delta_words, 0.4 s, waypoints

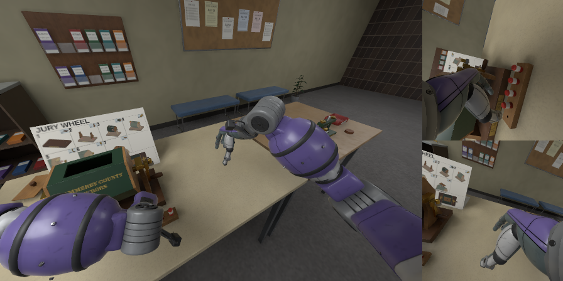R 35 327 389, -25 97 -7, -28 0 96, 48, tips 15 4 125, 15 91 125, 6 44 74, -10 41 66. L -225 462 232, -53 85 -1, 5 2 -100, 28, tips 15 -17 124, 15 -76 125, 6 -43 74, -10 -40 66. Base. Head -15 35. Camera 1349, 0 57 82, 100 0 0

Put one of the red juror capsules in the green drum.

R right 0 close 1t500500500i500500500m500500500r500500499 L left 6 down 17 tipnear 1 ccw 1 close 6t500495500i500504500m500500500r500500500 B500500500
